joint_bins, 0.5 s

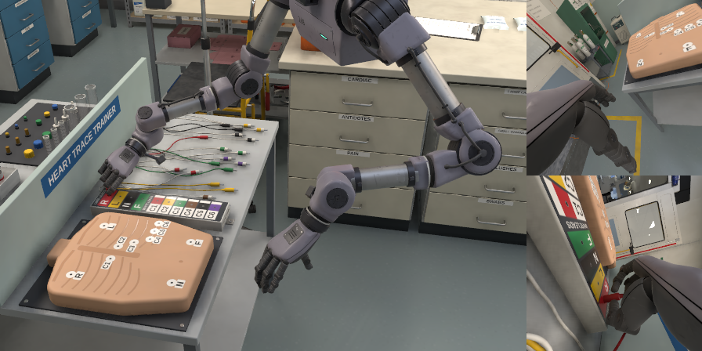R joints 17 7 64 71 -37 -116, 623 -215 50, 69 -3 -72, 38 87 33, 4, tips 14 33 108, 22 60 109, 5 43 68, -12 42 61, -27 38 55. L joints -34 37 124 15 -50 26, 328 383 140, 0 0 -100, -100 0 0, 96, tips 15 12 123, 26 -105 124, 5 -106 125, -16 -106 122, -40 -102 103. Torso joints 616. Base. Camera 736 1254 1044, -32 -77 -56, -92 38 -1

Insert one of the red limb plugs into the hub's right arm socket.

126 127 133 122 128 133 30 128 127 128 128 128 128 128 129 134 128 127 134 128 127 131 128 128 128 128 128 128 255 128 128 128 128 128 128 128 128 128 128 128 128 128 128 128 128 128 128 128
